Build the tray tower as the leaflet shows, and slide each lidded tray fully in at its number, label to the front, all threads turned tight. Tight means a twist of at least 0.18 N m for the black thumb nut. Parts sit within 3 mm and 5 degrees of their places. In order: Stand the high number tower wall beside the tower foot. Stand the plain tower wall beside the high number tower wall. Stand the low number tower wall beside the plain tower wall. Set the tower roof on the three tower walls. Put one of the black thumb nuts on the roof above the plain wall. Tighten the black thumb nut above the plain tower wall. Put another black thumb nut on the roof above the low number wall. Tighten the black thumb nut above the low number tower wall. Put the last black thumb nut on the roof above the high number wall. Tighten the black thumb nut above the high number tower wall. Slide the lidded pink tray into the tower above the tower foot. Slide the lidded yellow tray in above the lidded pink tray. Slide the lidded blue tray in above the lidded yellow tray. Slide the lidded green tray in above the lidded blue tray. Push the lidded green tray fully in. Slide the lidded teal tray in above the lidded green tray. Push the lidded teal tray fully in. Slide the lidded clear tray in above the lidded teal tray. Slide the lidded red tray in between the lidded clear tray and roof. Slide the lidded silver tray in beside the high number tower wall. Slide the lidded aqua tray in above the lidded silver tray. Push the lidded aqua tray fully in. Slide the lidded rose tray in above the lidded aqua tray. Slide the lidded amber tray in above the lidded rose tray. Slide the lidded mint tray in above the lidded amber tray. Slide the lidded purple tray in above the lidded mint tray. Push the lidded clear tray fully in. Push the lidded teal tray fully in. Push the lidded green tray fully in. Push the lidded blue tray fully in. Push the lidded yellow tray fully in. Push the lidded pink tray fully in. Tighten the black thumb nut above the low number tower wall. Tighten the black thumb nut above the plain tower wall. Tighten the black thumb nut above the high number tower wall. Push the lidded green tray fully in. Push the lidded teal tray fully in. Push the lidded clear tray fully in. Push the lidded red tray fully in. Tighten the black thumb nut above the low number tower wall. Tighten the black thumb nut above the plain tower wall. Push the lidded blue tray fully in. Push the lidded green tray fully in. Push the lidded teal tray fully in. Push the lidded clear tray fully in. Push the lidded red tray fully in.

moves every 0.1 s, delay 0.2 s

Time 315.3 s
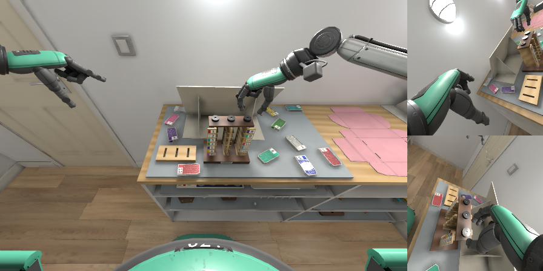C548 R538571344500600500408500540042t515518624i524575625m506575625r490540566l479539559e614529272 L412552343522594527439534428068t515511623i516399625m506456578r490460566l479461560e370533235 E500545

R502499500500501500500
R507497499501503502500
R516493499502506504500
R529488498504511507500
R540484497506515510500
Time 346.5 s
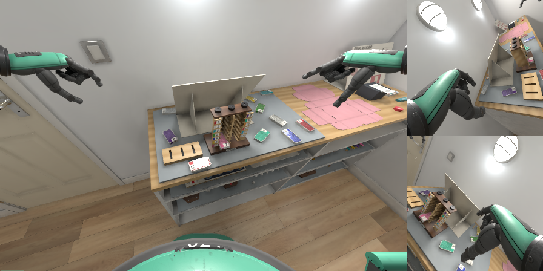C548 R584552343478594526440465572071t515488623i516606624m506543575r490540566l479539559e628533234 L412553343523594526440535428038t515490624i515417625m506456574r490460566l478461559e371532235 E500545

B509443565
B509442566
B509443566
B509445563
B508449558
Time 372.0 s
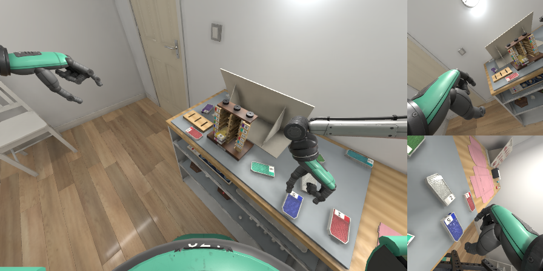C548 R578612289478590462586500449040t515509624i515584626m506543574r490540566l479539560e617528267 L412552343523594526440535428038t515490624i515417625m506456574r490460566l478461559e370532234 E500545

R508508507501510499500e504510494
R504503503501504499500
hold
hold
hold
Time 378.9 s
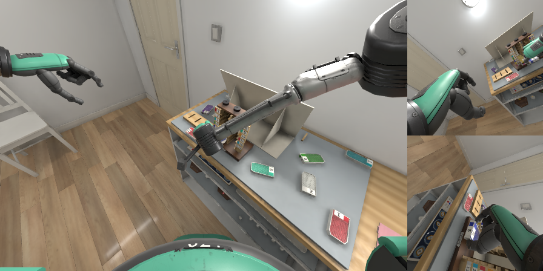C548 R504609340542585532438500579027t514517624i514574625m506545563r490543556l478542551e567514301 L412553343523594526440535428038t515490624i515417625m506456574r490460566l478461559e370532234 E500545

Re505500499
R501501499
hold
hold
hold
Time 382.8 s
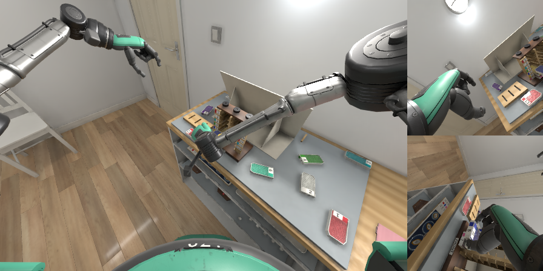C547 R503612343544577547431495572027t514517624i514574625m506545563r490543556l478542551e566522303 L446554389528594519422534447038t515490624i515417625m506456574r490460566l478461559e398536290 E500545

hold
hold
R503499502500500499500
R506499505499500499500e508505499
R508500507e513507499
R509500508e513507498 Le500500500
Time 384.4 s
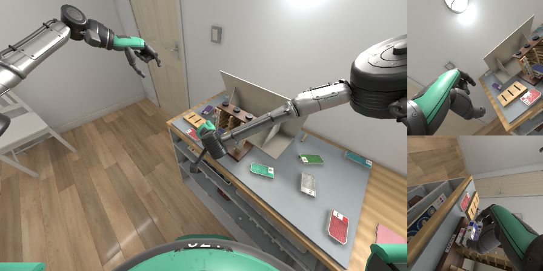C547 R507613348545576547431496572027t514517624i514574625m506545563r490543556l478542551e572524302 L446554389528594519422534447038t515490624i515417625m506456574r490460566l478461559e398536290 E500545

R513500511e516509496
R512500511
R509501507
R505498506t501517497i502485497
R502500502t501506499i501495499
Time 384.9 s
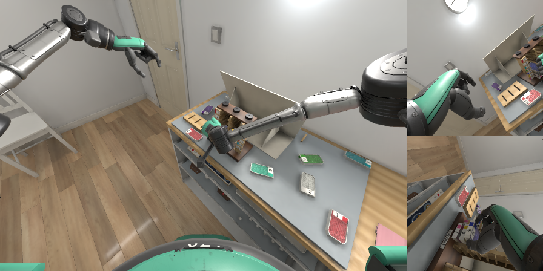C547 R513613353544577546431496572027t514517624i515574625m506545563r490543556l478542551e578527300 L446555389528594519422534447038t515490624i515417625m506456574r490460566l478461559e398537290 E500545

Rt500499500i500501500
Rt500498500i500501500
Rt500498500i500501500
Rt500498500i500502500
Rt500495500i500506500m500500502r500499501l500499501
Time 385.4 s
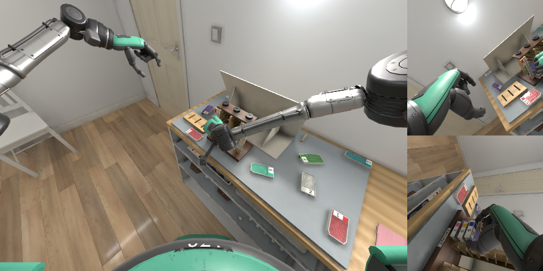C547 R514613354545576547431496572031t514515624i515576625m506545563r490543556l478542551e579527300 L446554389528594519422534447038t515490624i515417625m506456574r490460566l478461559e398536290 E500545

Rt500495500i500507500m500499506r500499502
Rt501497500i500505500r500498506l501498505
Rm500500506r500499504l501499504
Rm500500506r500497505l501499506
Rr500498504l500499504
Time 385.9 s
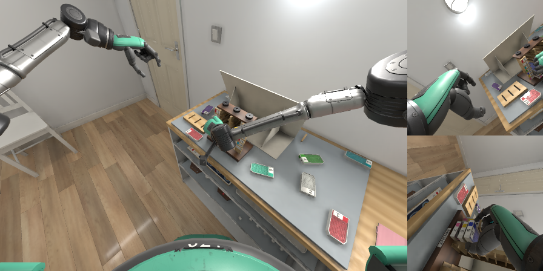C547 R514613354545576547431496572038t514510624i515583625m506544568r490542558l478541552e579527300 L446554389528594519422534447038t515490624i515417625m506456574r490460566l478461559e398536290 E500545

Rm500500503l500499504
Rl500500502
R499500499r500501501
R496500496r500501501
R492500492r500501501
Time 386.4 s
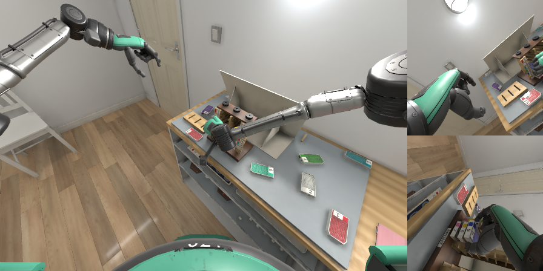C547 R514613354545576547431496572038t515510624i515583625m506544574r490539564l478539559e579527300 L446554389528594519422534447038t515490624i515417625m506456574r490460566l478461559e398536290 E500545

R490500487500500499500
R490501484r500500501
R498504483499500499500e497500501
R508507484498500498500
R514505491498500498500
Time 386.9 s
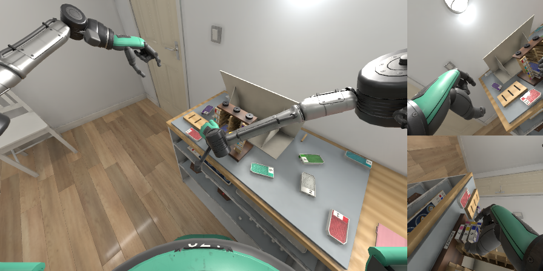C547 R510613348545576547431497572038t515510624i515583625m506544574r490540566l478539560e577528301 L446554389528594519422534447038t515490624i515417625m506456574r490460566l478461559e398536290 E500545

R514503498e515505495
R513499505e517507494
R511497508e512505495
R508496508
R504498505
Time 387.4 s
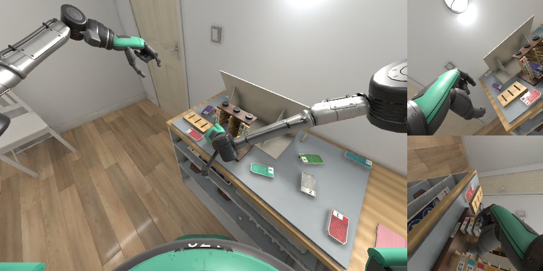C547 R516615346546576545431500572038t515510624i515583625m506544574r490540566l479539560e582530299 L446554389528594519422534447038t515490624i515417625m506456574r490460566l478461559e398536290 E500545

R502499502
R500500500
R499500499
R496500497
R491497491
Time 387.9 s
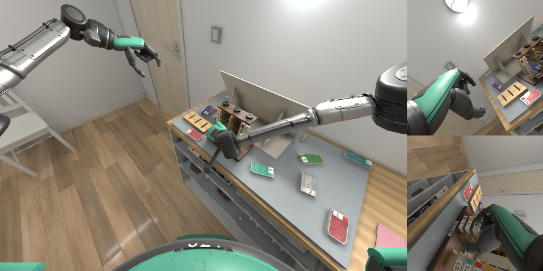C547 R517614347546576545431500572038t515510624i515583625m506544574r490540566l479539560e584530298 L446554389528594519422534447038t515490624i515417625m506456574r490460566l478461559e398536290 E500545

R486493486
R485491486
R488492488
R493495493
hold
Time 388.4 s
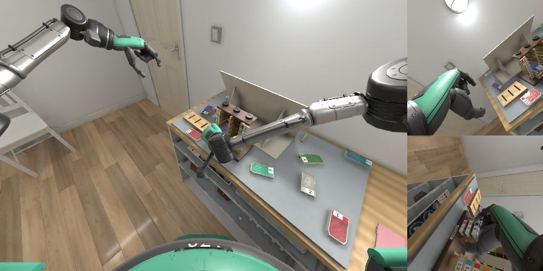C547 R511611342546576545431500572038t515510624i515583625m506544574r490540566l479539560e580530300 L446554389528594519422534447038t515490624i515417625m506456574r490460566l478461559e398536290 E500545

R500500500
hold
R500499499
R497495497499502500500
R493488494499503500500
R487478488500506500500e486490504
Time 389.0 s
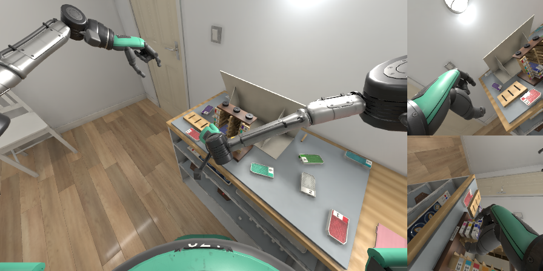C547 R511610341547576545431500572038t515510624i515583625m506544574r490540566l479539560e580529300 L446554389528594519422534447038t515490624i515417625m506456574r490460566l478461559e398536290 E500545

R484469482500508500500e483486504
R488463477499510500500e486485503
R498461476499512501500t500499500e493485501
R517468477499513501500e509489495
R533470484500513501500i500501500e522483489
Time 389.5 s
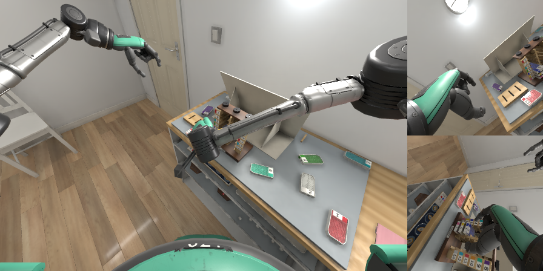C548 R505595332552577537442500581038t515510624i515583625m506544574r490540566l479539560e574523301 L446554389528594519422534447038t515490624i515417625m506456574r490460566l478461559e398535290 E500545

R547483486499513500500
R555490490499513500500
R558491494499513500500
R559496495499513500500e547499470
R559499496500513500500e546501466
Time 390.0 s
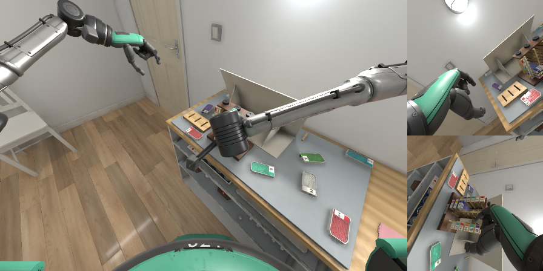C548 R527583324558578524462500593040t515509624i515584625m506544574r490540566l479539560e587517294 L446552388528594519422534447038t515490624i515417625m506456574r490460566l478461559e398536289 E500545

R559500497500513501500e543505461
R559504497499513501500e539511458
R559504499500512500500e537514454
R559506501500512500500e532516453
R557509502500511500500
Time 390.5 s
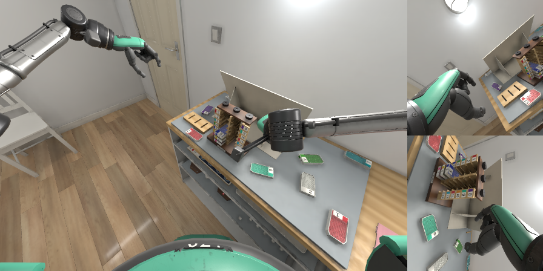C547 R558585322560580509485500599040t515509624i515584625m506544574r490540566l479539560e611521275 L446554389528594519422534447038t515490624i515417625m506456574r490460566l478461559e398536290 E500545

R556514503500509500500
R554520504500507500500
R550525508
R545531512
R537537516
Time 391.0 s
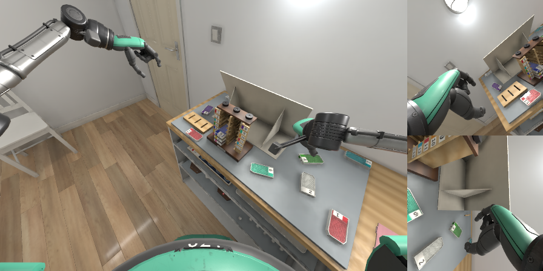C547 R588592324560580499502500600040t515509624i515584625m506544574r490540566l479539560e624532250 L446554389528594519422534447038t515490624i515417625m506456574r490460566l478461559e398536290 E500545

R530542518
R524542519501500500500e496506514
R518538518e496507516
R511528513501500500500e496506515
R506517508
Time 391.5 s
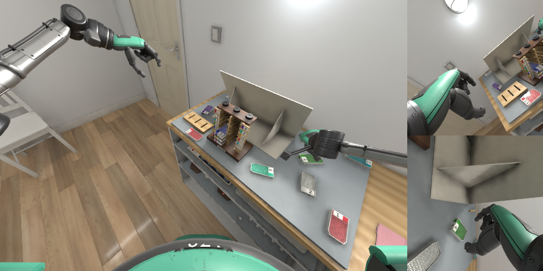C547 R606613332560580498502501600040t515509624i515584625m506544574r490540566l479539560e625536247 L446554389528594519422534447038t515490624i515417625m506456574r490460566l478461559e398536290 E500545

R502508504
hold
R499499500500500500500
hold
R499500500
R499504500
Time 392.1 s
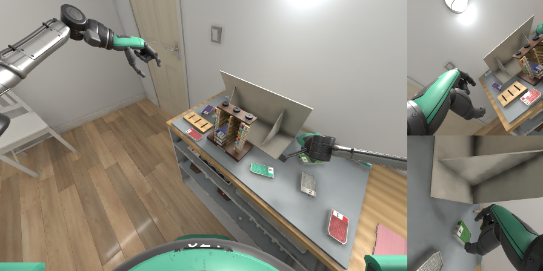C547 R609620335560580498502500600040t515509624i515584625m506544574r490540566l479539560e624538251 L446554389528594519422534447038t515490624i515417625m506456574r490460566l478461559e398536290 E500545

R500509500
R501514500500501500500
R502517500
R503517500500501500500
R503515500t500503500i500497500
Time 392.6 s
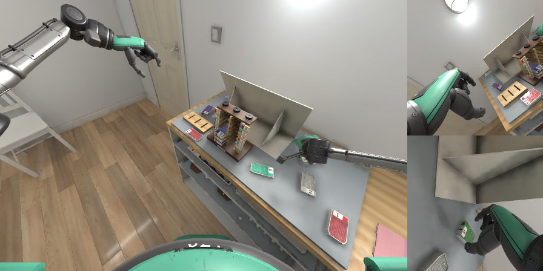C547 R609625335560580498503500600040t515509624i515584625m506544574r490540566l479539560e623539253 L446554389528594519422534447038t515490624i515417625m506456574r490460566l478461559e398536290 E500545

R502512499t500505500i500495500
R502507499
Rt500504500i500495500
R500500500t500503500i500495500
Rt500503500i500495500
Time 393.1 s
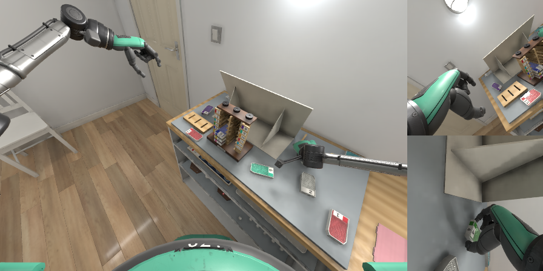C547 R610631335560580498504500600033t515514624i515580625m506544574r490540566l479539560e622540256 L446554389528594519422534447038t515490624i515417625m506456574r490460566l478461559e398536290 E500545

R500500500t500504500i500495500
Rt501503500i501496500
Rt501510499i502489498m500500498r500501498l500500498
R500498500t501518497i502482496m500500497r500500497
R500495500t501520496i502480495m500500497l501500497
R500488500t501522496i502480496m500500497r500500497
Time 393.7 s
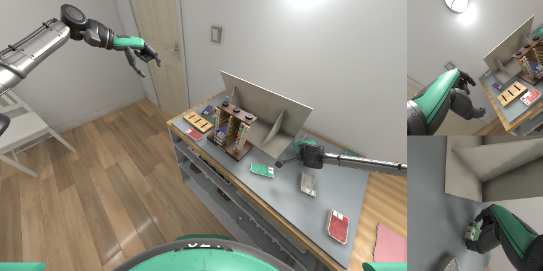C547 R610631335560580498504500600028t515516624i515575625m506544573r490540565l478539559e622541256 L446554389528594519422534447038t515490624i515417625m506456574r490460566l478461559e398536290 E500545

R500483500m500500497r500500497l501501498
R500484499m500500497l501500498
R500488499t502521496m500500497r500500497l500500498
R500493500
Ri502479495m500500497r499500497l500500498
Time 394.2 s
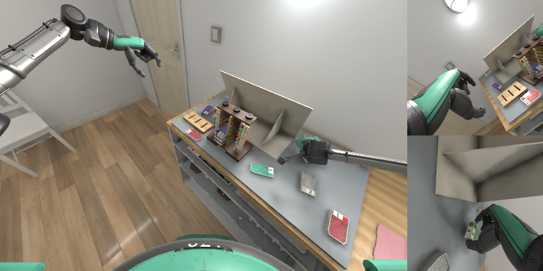C547 R610625335560580498504500600027t515517624i515574626m506544568r491540561l479540555e623539253 L446554389528594519422534447038t515490624i515417625m506456574r490460566l478461559e398536290 E500545

R500500500
Rm500500497r500501498l500501498
R500499500
R498494498
R496487496m500501499r499501499l500501499
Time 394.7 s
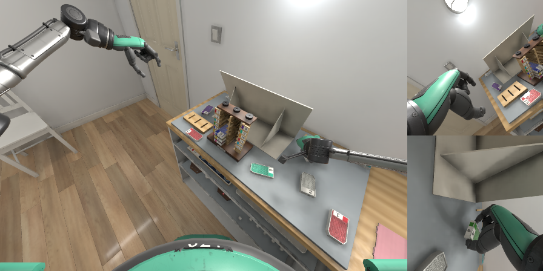C547 R610624335560580498504500600027t515517624i514574625m506544564r490540558l479540552e624539252 L446554389528594519422534447038t515490624i515417625m506456574r490460566l478461559e398536290 E500545

R494476493
R490466491
R488457489t501521496r500502499
R487452487
R485450486
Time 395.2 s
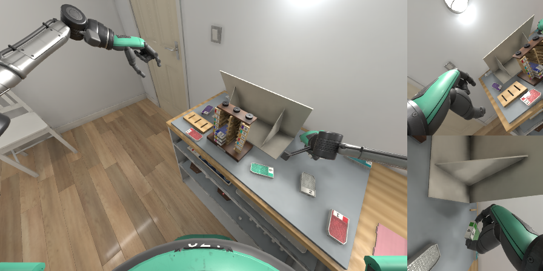C547 R606612332560580498504500600028t515517624i514574625m506545563r490541556l478542551e625538247 L446554389528594519422534447038t515490624i515417625m506456574r490460566l478461559e398536290 E500545

R483451487
R479453489
R474455490499500500500
R467459491499498500500
R461464493499497500500
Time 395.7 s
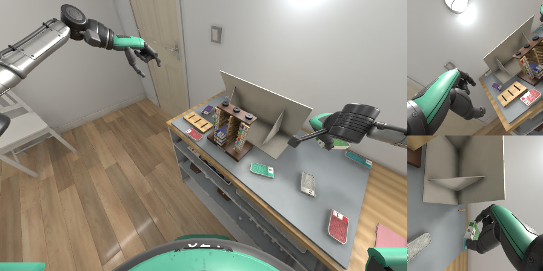C547 R597586325560580498504500600028t515517624i514574625m506545563r490543556l478542551e626536240 L446554389528594519422534447038t515490624i515417625m506456574r490460566l478461559e398536290 E500545

R456470495500496499500e492483533 Le500500500
R453475497500494499500e488478538
R450480499500492499500
R448485499500491499500
R447489500500491499500
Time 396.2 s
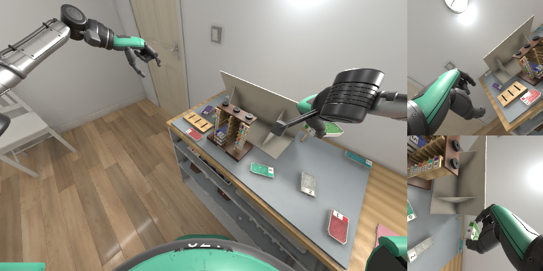C547 R572568322561579504494500600028t515517624i514574625m506545563r490543556l478542551e622526258 L446554389528594519422534447038t515490624i515417625m506456574r490460566l478461559e398536290 E500545

R446492501500491499500t500521496
R446494502500491499500e465482543
R447496503500491499500e463484539
R447499503500491499500e459487536
R446501503500491499500e456485532
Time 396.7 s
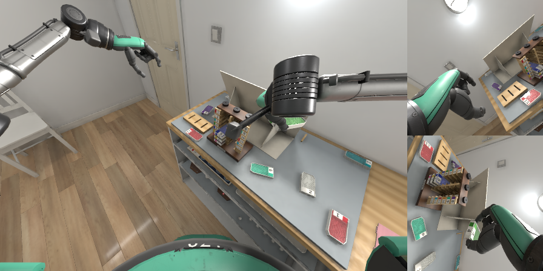C547 R547564323562577514479500598028t515517624i514574625m506545563r490543556l478542551e609519277 L446554389528594519422534447038t515490624i515417625m506456574r490460566l478461559e398536290 E500545

R446502504501490499500e454482526
R447503505501490499500e455487522
R448507506501491499500e456497521
R449511508501491500500e458502518
R453518511501490500500
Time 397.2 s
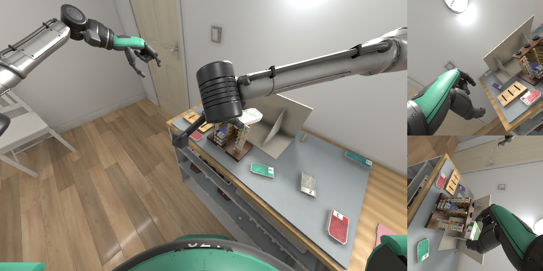C547 R518565326561575525462500593028t515517624i514574625m506545563r490543556l478542551e585511293 L446554389528594519422534447038t515490624i515417625m506456574r490460566l478461559e398536290 E500545

R459526514501489499500
R471536517501489499500
R485543519501490499500
R500548519501490500500
R511549519502490500500
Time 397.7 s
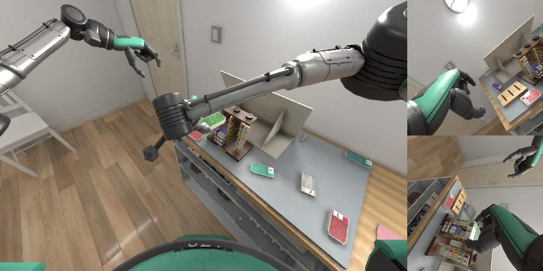C547 R497579333557574536446500584028t514517624i514574625m506545563r490543556l478542551e565516301 L446554389528594519422534447038t515490624i515417625m506456574r490460566l478461559e398536290 E500545

R517545517502491500500
R517538514501492500500
R513528510500494500500
R508517506500496500500
R504508503
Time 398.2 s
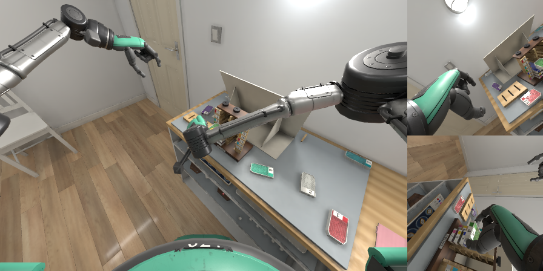C547 R501602342551573546433500575028t514517624i514574625m506545563r490543556l478542551e569527303 L446554389528594519422534447038t515490624i515417625m506456574r490460566l478461559e398536290 E500545

hold
hold
R500499499
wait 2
R500499500
hold
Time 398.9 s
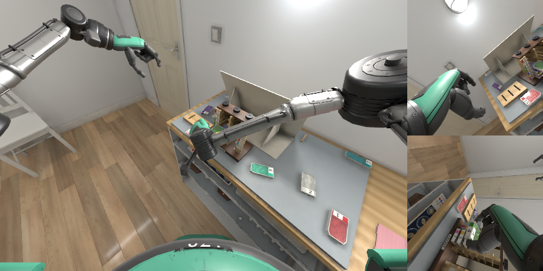C547 R502605343550573547431499573028t514517624i514574625m506545563r490543556l478542551e572530302 L446554389528594519422534447038t515490624i515417625m506456574r490460566l478461559e398536290 E500545

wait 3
R501501501499500502500
R502502502498500503500
R503502503497500503500
R506500505
R508500507
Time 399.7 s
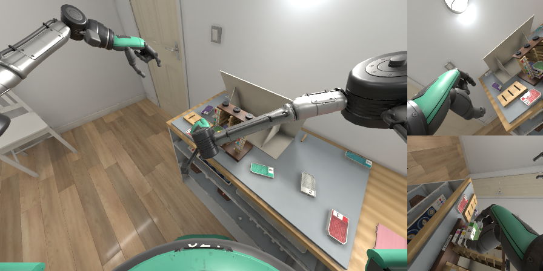C547 R503606344547576545431499573028t514517624i514574625m506545563r490543556l478542551e574530302 L446554389528594519422534447038t515490624i515417625m506456574r490460566l478461559e398536290 E500545

R507500507
R506499505
Re502496499
hold
hold
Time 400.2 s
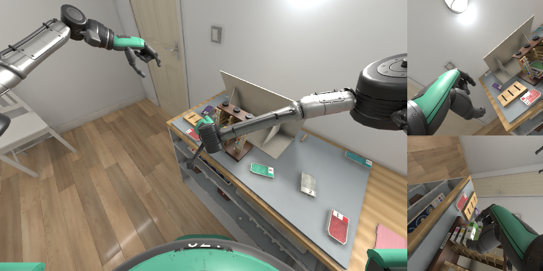C547 R506606347547576545432499573028t514517624i514574625m506545563r490543556l478542551e577530301 L446554389528594519422534447038t515490624i515417625m506456574r490460566l478461559e398536290 E500545

R500501500
hold
hold
R502500502
R505500504
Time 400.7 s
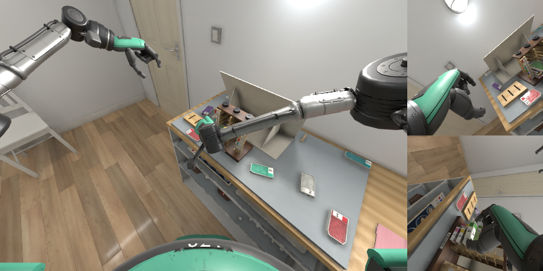C547 R506607347547576545432499573028t515517624i514574625m506545563r490543556l478542551e577529301 L446555389528594519422534447038t515490624i515417625m506456574r490460566l478461559e398537290 E500545

R509500508
R511500511
R512500512
R511500511
R509500508
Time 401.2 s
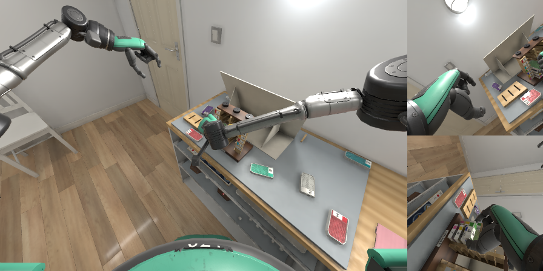C547 R510607351547576545432500573028t515517624i514574625m506545563r490543556l478542551e579529300 L446555389528594519422534447038t515490624i515417625m506456574r490460566l478461559e398537290 E500545

R506500505t500516497i503484497
Rt500505499i501495499
Rt500499500i500501500
Rt500499500i499501500
Rt500499500i499502500
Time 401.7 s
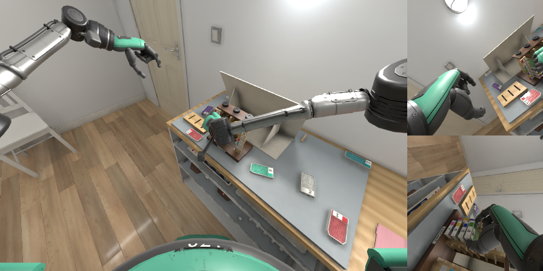C547 R513607354547576545432499573029t515516624i515575625m506545563r490543556l478542551e582529299 L446555389528594519422534447038t515490624i515417625m506456574r490460566l478461559e398537290 E500545

Rt500498500i500502500
Rt500495500i500506500m500500502r500499501l500499501
Rt500494500i501507500m500499506r500499502l500499504
Rt500497500m500498507r500498506l500499503
Ri500502500m500499507r500499504l501499505
